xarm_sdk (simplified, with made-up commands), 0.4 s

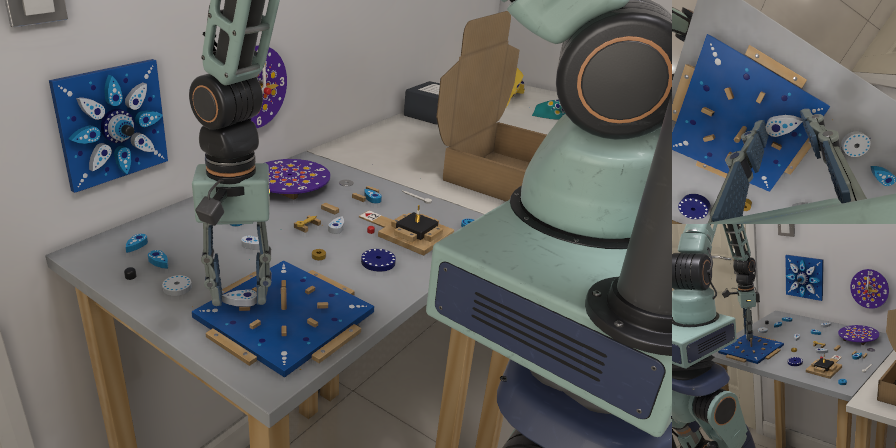R 436 134 50, 0 0 -100, 66 75 0, 50. Camera -173 578 562, 60 -64 -48, -72 -70 2
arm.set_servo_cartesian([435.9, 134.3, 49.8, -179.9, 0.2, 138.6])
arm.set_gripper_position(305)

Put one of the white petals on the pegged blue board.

arm.set_servo_cartesian([434.5, 134.3, 39.3, -179.9, 0.1, 138.5])
arm.set_gripper_position(257)
